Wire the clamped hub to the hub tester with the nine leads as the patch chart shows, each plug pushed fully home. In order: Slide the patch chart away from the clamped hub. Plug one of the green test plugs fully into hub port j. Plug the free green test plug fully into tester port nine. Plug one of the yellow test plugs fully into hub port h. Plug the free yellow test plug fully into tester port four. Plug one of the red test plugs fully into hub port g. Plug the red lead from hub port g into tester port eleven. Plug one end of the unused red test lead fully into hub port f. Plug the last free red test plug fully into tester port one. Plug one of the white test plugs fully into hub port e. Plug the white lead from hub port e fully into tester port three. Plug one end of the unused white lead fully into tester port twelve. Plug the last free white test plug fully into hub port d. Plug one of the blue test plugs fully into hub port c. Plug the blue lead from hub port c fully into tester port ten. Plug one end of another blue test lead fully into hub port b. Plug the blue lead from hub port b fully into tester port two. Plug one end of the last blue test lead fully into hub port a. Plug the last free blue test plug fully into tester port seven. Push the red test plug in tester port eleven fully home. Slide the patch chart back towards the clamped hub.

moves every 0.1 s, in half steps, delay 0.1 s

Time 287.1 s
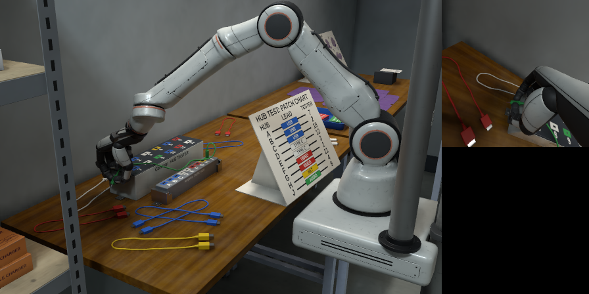C521 R420651581497600503421496562000t525554654i526580656m509564589r485561579l469560572e537531542

R540442548520498487500
R558462575531498482500
R568470590537500480500
R573472593539500479500
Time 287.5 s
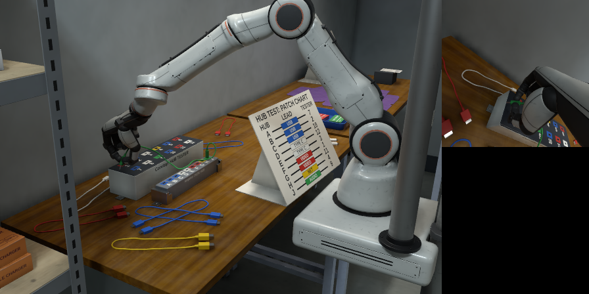C521 R430640594507598520420493560000t525554654i526580656m509564589r485561579l469560572e542527542

R571472592540500478500
R570478590540500478500
R558492575534500482500
R544508557527500487500
